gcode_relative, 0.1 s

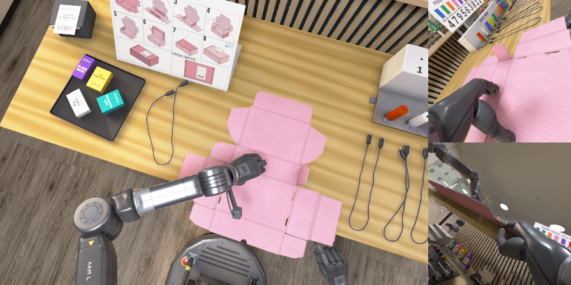R 364 -241 795, 72 52 -47, 38 27 88, 0, tips 33 78 94, 29 110 121, 5 40 64, -10 38 59, -22 37 54. L 503 55 875, 3 -1 -100, -69 73 -3, 96, tips 15 10 123, 21 -106 124, 4 -104 125, -13 -107 122, -28 -104 102. Base. Camera 369 111 1823, 21 8 -97, 31 -95 -1

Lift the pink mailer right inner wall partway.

T1 G91 G1 X1.6 Y1.6 Z15.0
